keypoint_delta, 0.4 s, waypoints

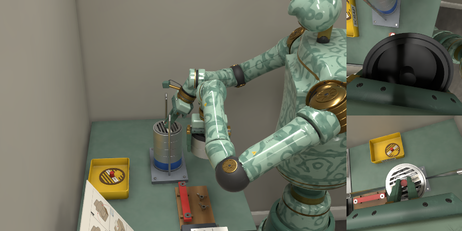R -15 840 1338, -50 87 -4, -8 0 100, 16. L 118 801 1125, -1 100 4, 100 1 -2, 109. Base. Camera 1043, 0 52 86, 100 -1 0

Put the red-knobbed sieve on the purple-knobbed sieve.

R501508500500500480497500520 L500498500491499502510499501 B500500500
